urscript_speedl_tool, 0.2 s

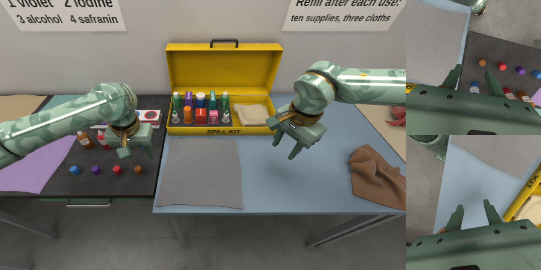R 234 412 309, 0 100 -1, -56 1 83, 46. L -192 452 312, 0 100 1, -100 0 -1, 54. Base. Head 0 49. Camera 564, 0 75 66, 100 0 0

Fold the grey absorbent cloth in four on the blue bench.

speedl(in_tool([0.005, 0.019, 0.010, 0.00, 0.00, 0.07]), a=5) # right
rq_move(148) # right
speedl(in_tool([-0.012, -0.011, 0.002, 0.00, 0.00, 0.22]), a=5) # left
rq_move(130) # left
set_base([0.000, 0.000, 0.00])
set_head([0.00, 0.00])
